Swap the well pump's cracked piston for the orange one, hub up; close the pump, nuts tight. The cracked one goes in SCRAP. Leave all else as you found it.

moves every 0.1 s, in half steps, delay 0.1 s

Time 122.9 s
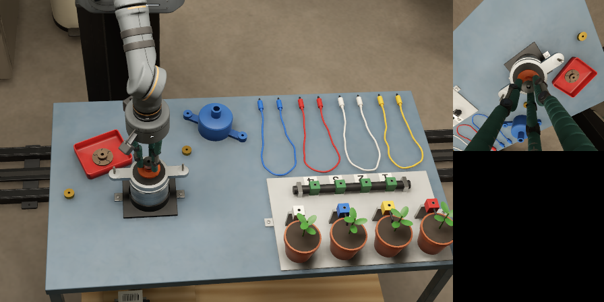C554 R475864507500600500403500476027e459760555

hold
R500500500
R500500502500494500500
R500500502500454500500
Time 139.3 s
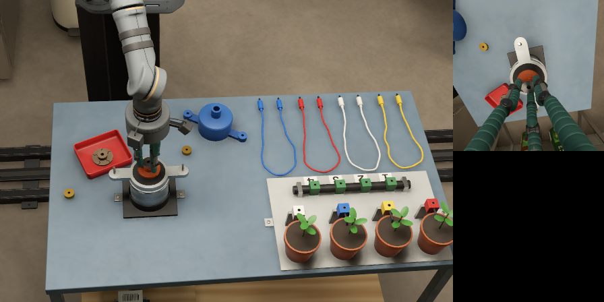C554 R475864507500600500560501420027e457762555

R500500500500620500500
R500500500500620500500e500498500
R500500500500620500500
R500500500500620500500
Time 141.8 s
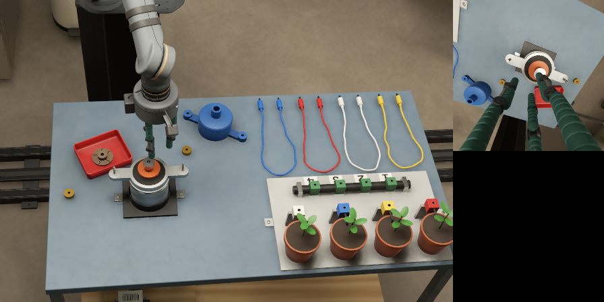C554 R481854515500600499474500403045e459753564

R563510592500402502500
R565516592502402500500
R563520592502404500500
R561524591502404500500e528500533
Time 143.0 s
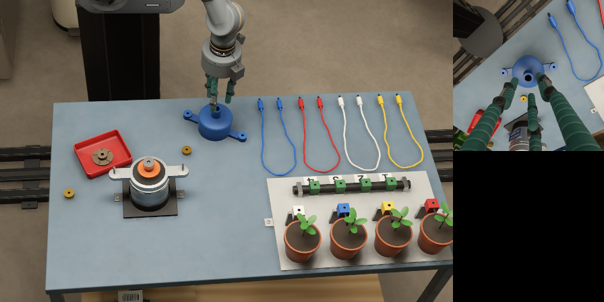C554 R516872565499600499598501521045e484753584

hold
hold
hold
R500512498
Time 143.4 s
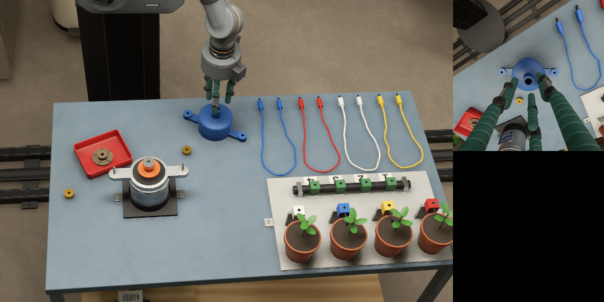C554 R516874566500600500594500533045e484754584

R498528498500502500500
R498538498
R500540498
R500534500
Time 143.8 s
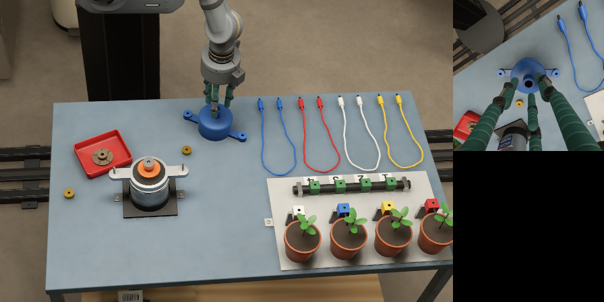C554 R516878566500600500595500533045e487757582

R500522500
R500510500
hold
R500500500
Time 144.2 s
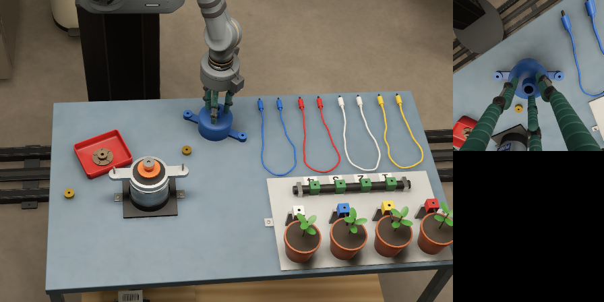C554 R516885566500600500595500533045e489761581

R500500500500500500476
hold
hold
hold
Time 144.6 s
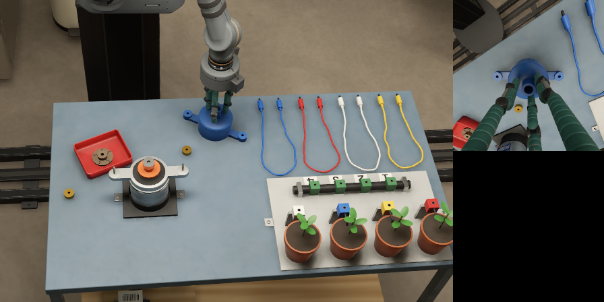C554 R516885566500600500595500533034e489761581

hold
hold
hold
hold
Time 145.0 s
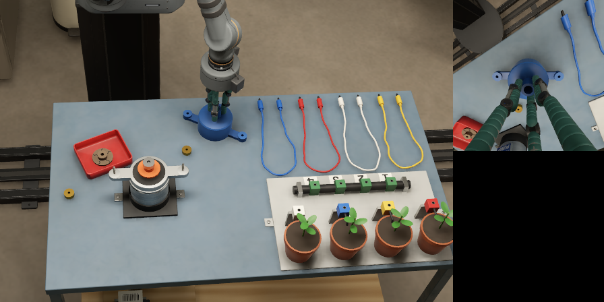C554 R516885566500600500595500533026e489761581

R500500500500500500490
hold
hold
hold
hold
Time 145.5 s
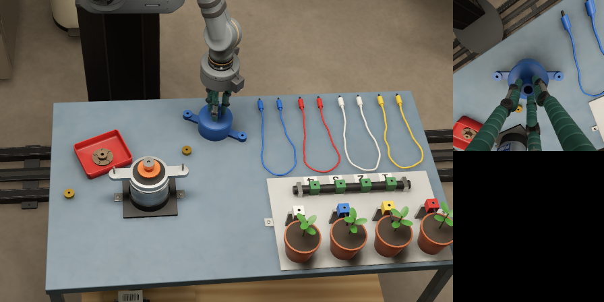C554 R516885566500600500595500533026e489761581

R500492500
R500484500
R500472500
R500462500
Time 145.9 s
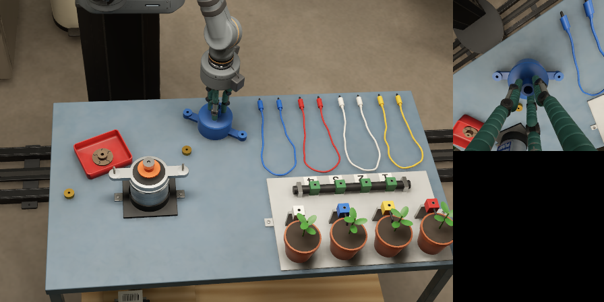C554 R516883566500600500595500533026e489760581

R497444496500496500500
R492428491500492500500
R484412477500488500500
R473406462500484500500
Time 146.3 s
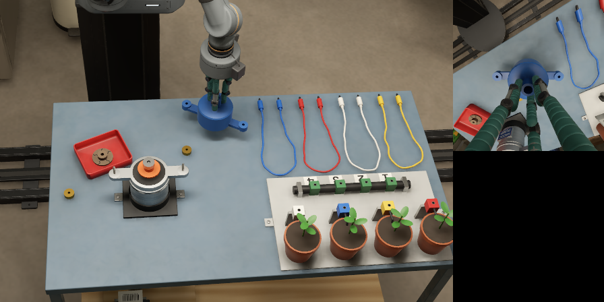C554 R515870565500600500593500536026e483753584

R464410446500482500500
R456420437500484500500
R450430428500484500500
R447440422498482502500
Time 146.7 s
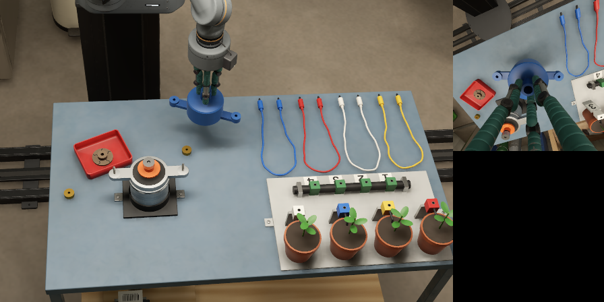C554 R507851553500600500588499548026e470746584

R445448419498482500500
R442456415498484500500
R440464413498484500500
R439470411498482500500
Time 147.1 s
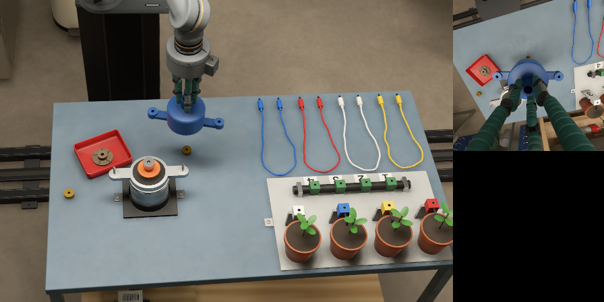C554 R494840535500600500581500559026e461745579

R439478409498482500500
R437488410498482500500
R442502415498482500500
R450514426498484500500
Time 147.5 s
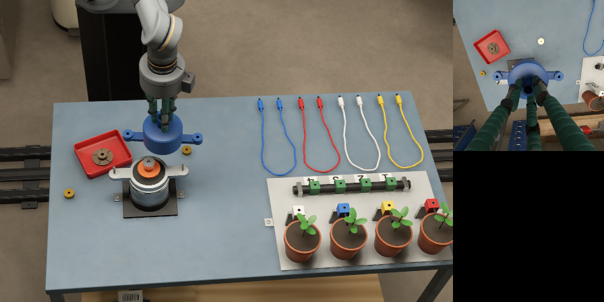C554 R481837516500600501572499569026e456750569

R467524451498486500500
R484528477498490500500
R495526493
R502520500
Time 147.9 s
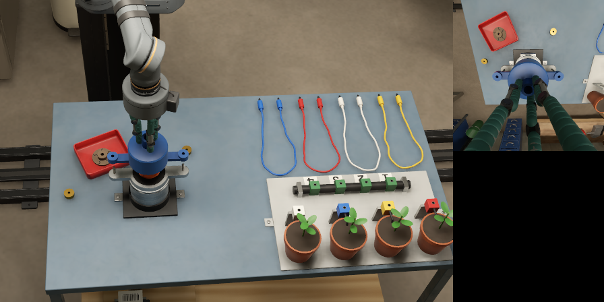C554 R474842507500600500566499575026e454756561

R502510502
hold
hold
hold
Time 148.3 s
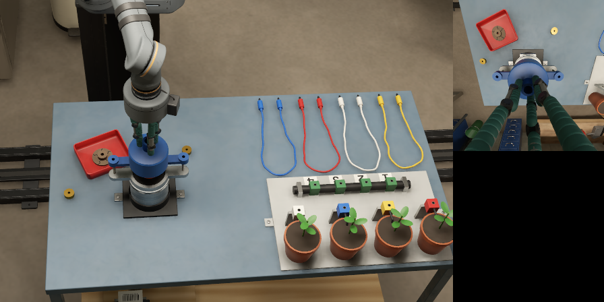C554 R475845507500600500566500575026e454757560

R500498500
R500506500
R500518502500498500500
R501522504
R500520502
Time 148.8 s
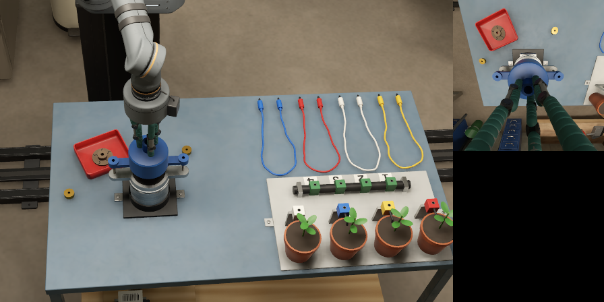C554 R475847507500600500565500576026e454757560

R500514502
hold
hold
hold
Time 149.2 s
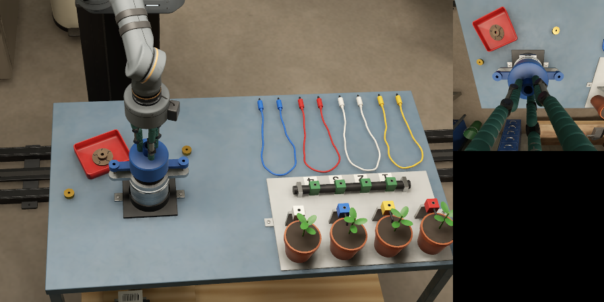C554 R475850507500600500565500576026e454758559

R498498500
hold
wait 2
R498508500
R498518500
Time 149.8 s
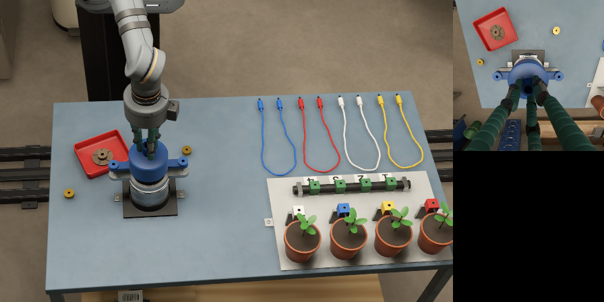C554 R475850507500600500565500576026e454758559

R500522500
R500520500
R500514502
R500510502
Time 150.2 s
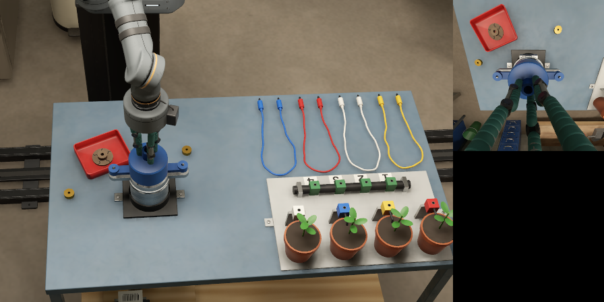C554 R474855507500600500565500576026e454759558

hold
R500500500
hold
hold
R500502500498500500516
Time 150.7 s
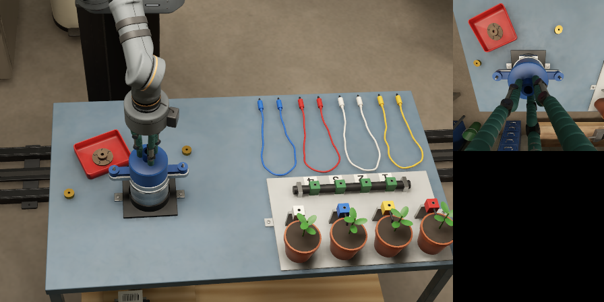C554 R475856507500600500565500576026e454760558

hold
R500502500500500500500
hold
hold
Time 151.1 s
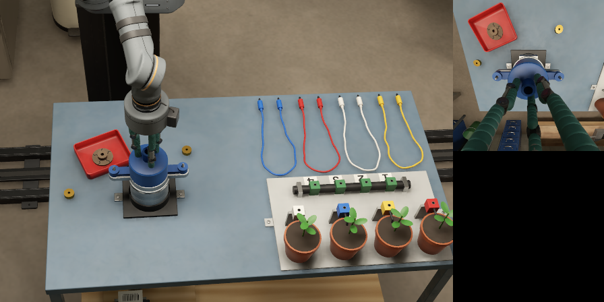C554 R475856507500600500565500576041e455760558

R500498500
R500492500
R500482500
R500468500
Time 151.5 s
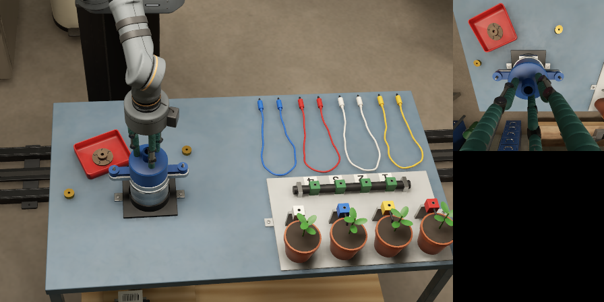C554 R475856507500600500565500576042e454759558

R500452500
R492450501500496500497
R476460500500486500500
R449478497500474500500
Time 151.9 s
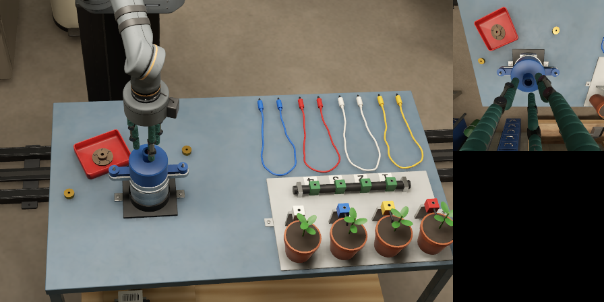C554 R474847507500600500564500577042e454756560

R420494494500464502500
R401510494500458502500
R393524495500456500500
R396538497502456500500
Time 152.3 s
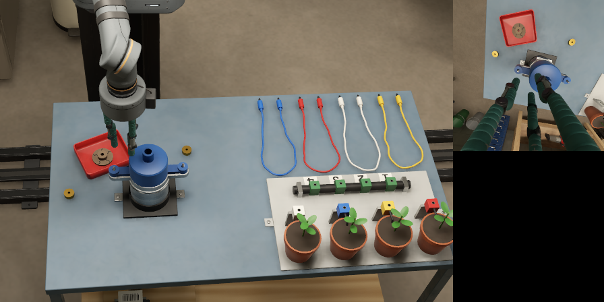C554 R459845507500600499543501590039e444754561

R404550495500456500500
R411564494500454502500
R420574496500454502500
R432584496500456500500
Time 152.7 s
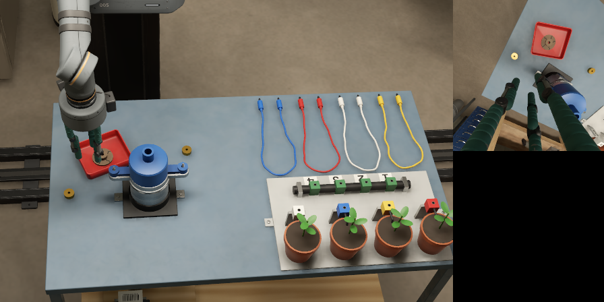C554 R438855506500600500511500599039e432758559

R444592496498456500500
R459596497498456500500e469552475
R473596499498456500500
R484582499498460500500
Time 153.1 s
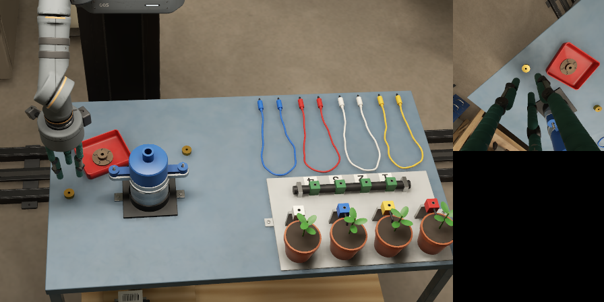C554 R425875505500600501478499597039e424767553

R494558499498470500500
R500534498498482500500
R500512500498492500500
R500502500
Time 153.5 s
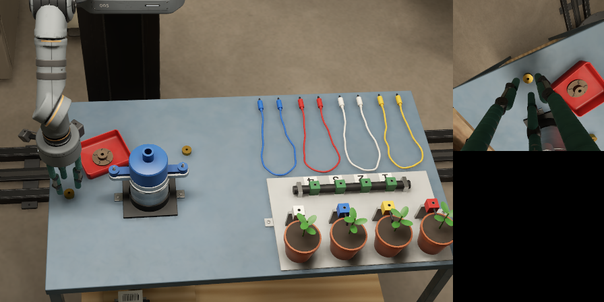C554 R423889505500600500456500590039e422776549

hold
hold
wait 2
R502498500
hold
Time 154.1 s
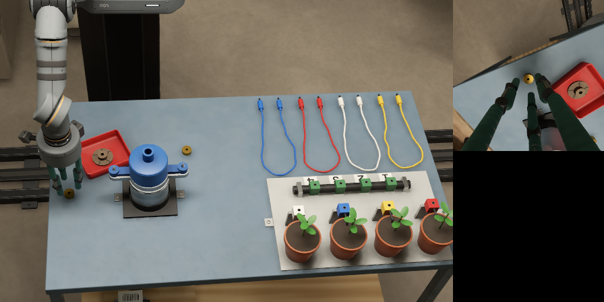C554 R423889505500600500455500589039e422776549

hold
hold
R500514500
R502528498
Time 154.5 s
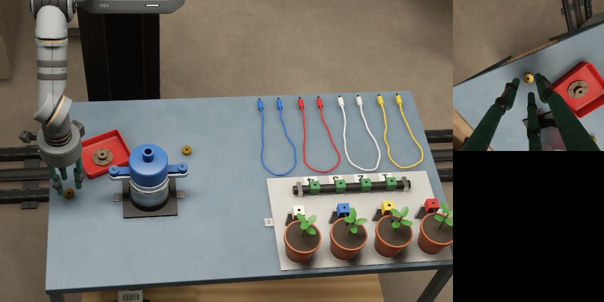C554 R423889505500600500455500589039e422775549

R502540498
R500542498
R498534500
R500522500
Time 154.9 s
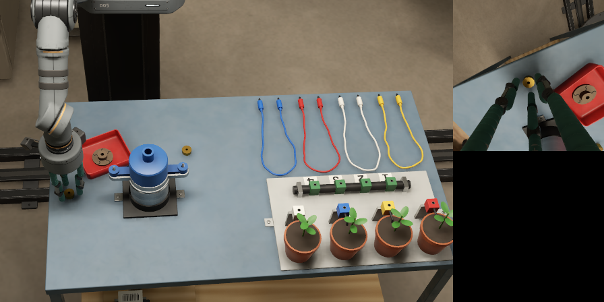C554 R423895505500600500455500589039e422781546

R500510500
hold
hold
R500500500500500502480
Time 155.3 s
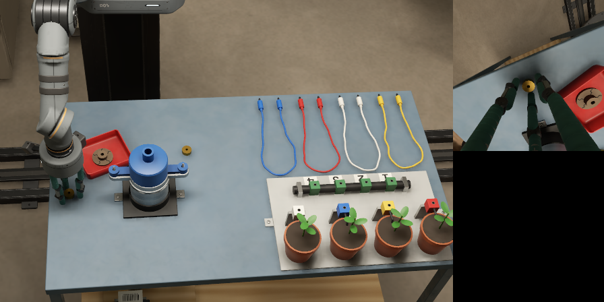C554 R423899505500600500455500589039e422783546

hold
R502500500500500500500
hold
hold
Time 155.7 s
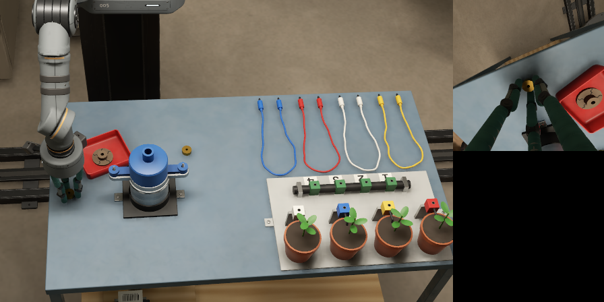C554 R423900505500600500455500589027e423783545

hold
hold
hold
R500500500500500500492
hold
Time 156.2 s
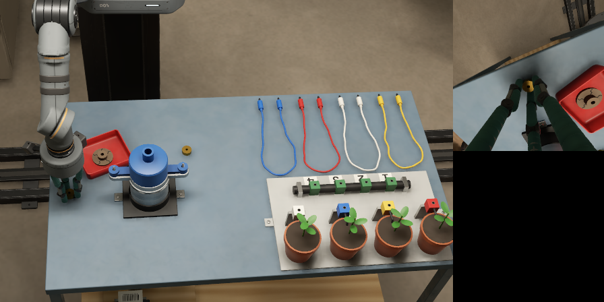C554 R423900505500600500455500589025e422783545

hold
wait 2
R500492500
R500482500
R500472500
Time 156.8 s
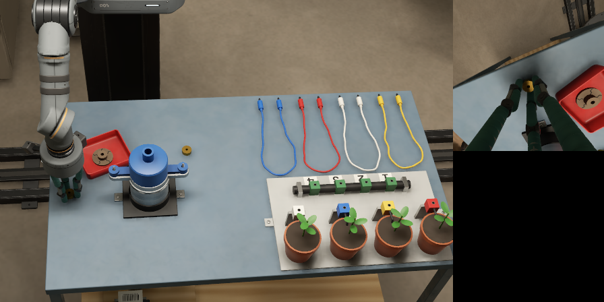C554 R423899505500600500455500589025e423782546

R500464502502498500500
R502446502500492500500
R504428501500484500500
R512408500500474500500
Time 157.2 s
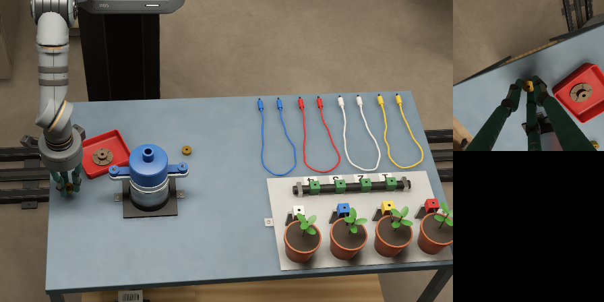C554 R424891505500600500453500588025e422777548

R524400500502468500500
R541398501502464502500
R555406500502462502500
R575420501502462500500
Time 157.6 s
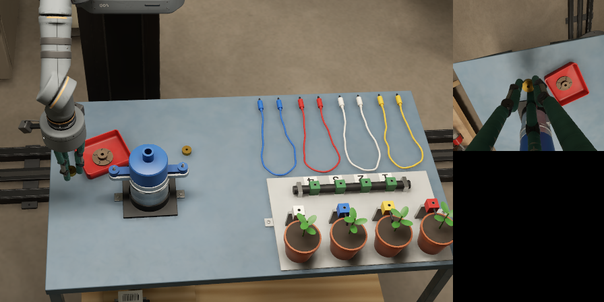C554 R428870505500600499435500576025e425765555

R587438500502464500500
R589468500500464500500
R581494500500464500500
R555514498500470500500
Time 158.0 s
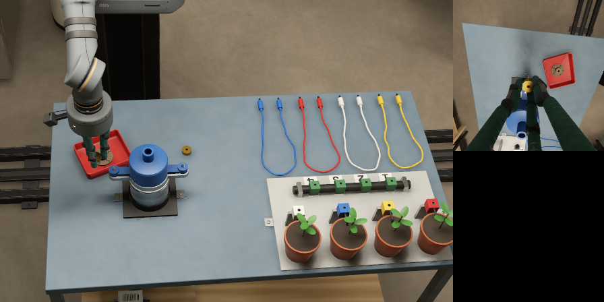C554 R443857505500600500418500558025e435760558

R530522499500478500500
R510516500
hold
R498500500
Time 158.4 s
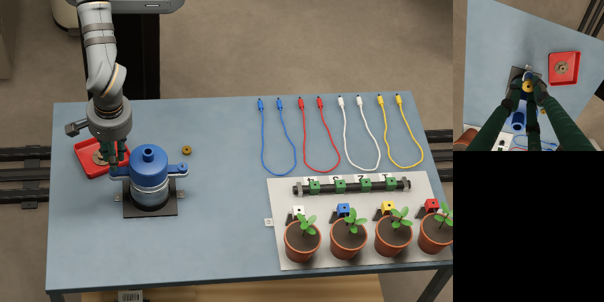C554 R454860505499600500408499540025e441762556

hold
hold
hold
R500510500
R502520500
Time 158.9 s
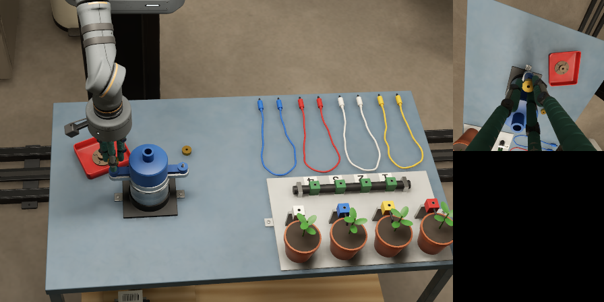C554 R454860505500600500409500540025e440762556

R502524500
R500520500
R500510502
hold
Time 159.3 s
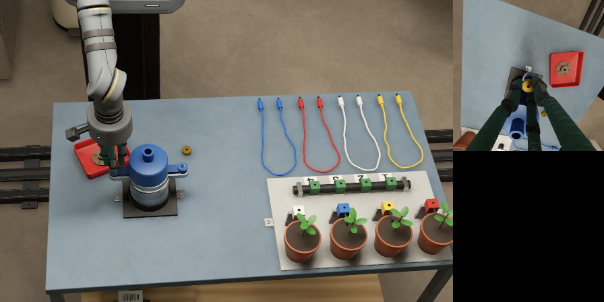C554 R454865505500600500409499541025e441764555

hold
hold
R498506498
R498510498
R500508500500506500500
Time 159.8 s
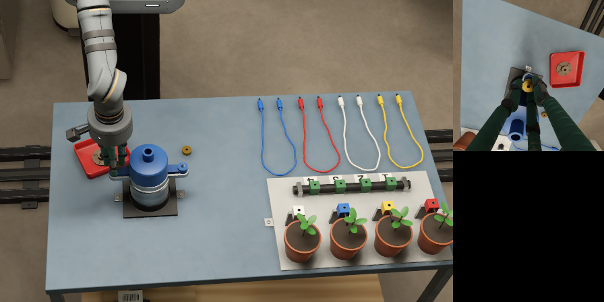C554 R454865505500600500409500540025e441764555

R500502498500522500500
R500502498500560500500
R500502498500596500500
R500502498500614500500
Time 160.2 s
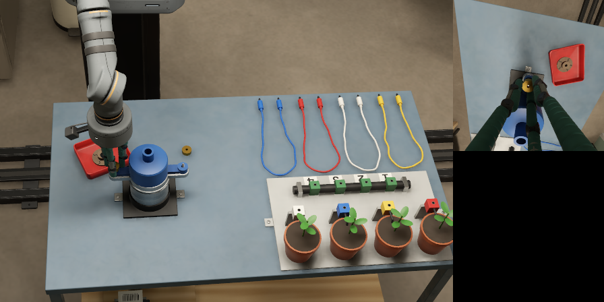C554 R454866505500600500419500559025e441764555

R500502500500618500500e498502500
R500502500500616500500
R500502500500618498500
R500502500500618500500
